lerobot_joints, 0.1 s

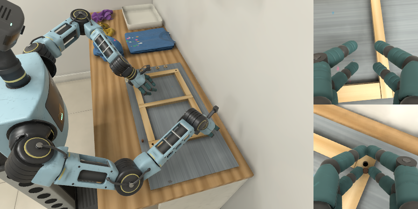R joints 50 16 -31 67 -146 67 -88, 706 -156 64, 59 21 -78, 33 -94 -1, 0, tips 19 -5 131, 19 8 131, -19 11 132, -19 -11 132. L joints 103 50 -116 124 -133 59 -10, 522 140 99, 63 -11 -77, -17 -99 0, 23, tips 19 19 132, 19 -19 131, -19 -19 131, -19 19 131. Torso joints 622. Base. Camera 300 -558 798, 23 63 -75, 94 -33 1
{"right_j1.pos": 49.6, "right_j2.pos": 16.2, "right_j3.pos": -31.3, "right_j4.pos": 67.4, "right_j5.pos": -146.4, "right_j6.pos": 66.8, "right_j7.pos": -87.5, "right_grip.pos": 0, "right_thumb_x.pos": 18.6, "right_thumb_y.pos": -4.5, "right_thumb_z.pos": 131.1, "right_index_x.pos": 18.6, "right_index_y.pos": 8.4, "right_index_z.pos": 130.7, "right_middle_x.pos": -18.6, "right_middle_y.pos": 10.8, "right_middle_z.pos": 131.6, "right_ring_x.pos": -18.6, "right_ring_y.pos": -11.2, "right_ring_z.pos": 131.5, "left_j1.pos": 103.0, "left_j2.pos": 50.1, "left_j3.pos": -115.7, "left_j4.pos": 123.8, "left_j5.pos": -133.5, "left_j6.pos": 58.9, "left_j7.pos": -9.9, "left_grip.pos": 20, "left_thumb_x.pos": 18.6, "left_thumb_y.pos": 19.5, "left_thumb_z.pos": 131.5, "left_index_x.pos": 18.6, "left_index_y.pos": -19.3, "left_index_z.pos": 131.3, "left_middle_x.pos": -18.6, "left_middle_y.pos": -19.2, "left_middle_z.pos": 131.3, "left_ring_x.pos": -18.6, "left_ring_y.pos": 19.3, "left_ring_z.pos": 130.9, "t1.pos": 622.2, "forward.pos": 0.0, "left.pos": 0.0, "turn_left.pos": 0.0}

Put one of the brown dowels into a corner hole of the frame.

{"right_j1.pos": 50.8, "right_j2.pos": 15.1, "right_j3.pos": -31.6, "right_j4.pos": 65.0, "right_j5.pos": -146.5, "right_j6.pos": 66.1, "right_j7.pos": -88.1, "right_grip.pos": 0, "right_thumb_x.pos": 18.6, "right_thumb_y.pos": -2.3, "right_thumb_z.pos": 130.1, "right_index_x.pos": 18.6, "right_index_y.pos": 4.4, "right_index_z.pos": 129.0, "right_middle_x.pos": -18.6, "right_middle_y.pos": 4.4, "right_middle_z.pos": 129.3, "right_ring_x.pos": -18.6, "right_ring_y.pos": -4.6, "right_ring_z.pos": 129.3, "left_j1.pos": 103.0, "left_j2.pos": 50.1, "left_j3.pos": -115.7, "left_j4.pos": 123.8, "left_j5.pos": -133.5, "left_j6.pos": 58.9, "left_j7.pos": -9.9, "left_grip.pos": 20, "left_thumb_x.pos": 18.6, "left_thumb_y.pos": 19.4, "left_thumb_z.pos": 131.6, "left_index_x.pos": 18.6, "left_index_y.pos": -19.5, "left_index_z.pos": 131.3, "left_middle_x.pos": -18.6, "left_middle_y.pos": -19.3, "left_middle_z.pos": 131.3, "left_ring_x.pos": -18.6, "left_ring_y.pos": 19.3, "left_ring_z.pos": 131.1, "t1.pos": 622.2, "forward.pos": 0.0, "left.pos": 0.0, "turn_left.pos": 0.0}
